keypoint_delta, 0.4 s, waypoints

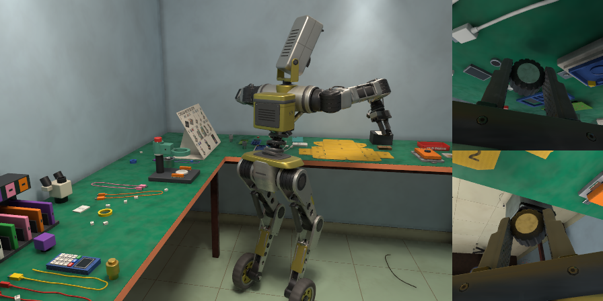R 873 391 1791, 24 87 -44, 88 0 48, 36. L 306 491 2038, -15 87 48, -95 0 -31, 35. Base. Camera 540, 0 26 97, 100 1 0

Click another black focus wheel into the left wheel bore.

R472368468529499515468499482 L500351501533500511465500489 B500500500
